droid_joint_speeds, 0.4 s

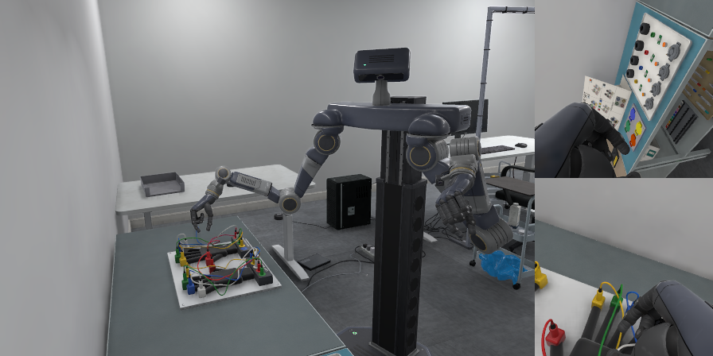R joints 51 36 -11 75 37 -79 -9, 531 -463 881, 15 37 -92, 93 -36 0, 11, tips 15 29 124, 15 65 125, 6 44 74, -10 40 66, -21 39 59. L joints 96 44 -39 136 51 -104 -41, 322 446 1075, 20 61 -77, -95 31 0, 11, tips 15 -28 124, 15 -66 126, 6 -43 74, -10 -40 66, -22 -39 60. Torso joints 580. Base. Camera 1229 828 1451, -61 -76 -25, -77 63 -4

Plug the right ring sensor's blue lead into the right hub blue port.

[0.03, 0.00, -0.05, 0.05, -0.18, 0.01, -0.01, 0.88, 0.000, 0.000, 0.000, 0.000, 0.000, 0.000, 0.000, 0.000, 0.000, 0.000, 0.000, 0.000, 0.000, 0.000, 0.000, 0.00, 0.00, 0.00, 0.00, 0.00, 0.00, 0.00, 0.88, 0.000, 0.000, 0.000, 0.000, 0.000, 0.000, 0.000, 0.000, 0.000, 0.000, 0.000, 0.000, 0.000, 0.000, 0.000, 0.000, 0.000, 0.000, 0.000]
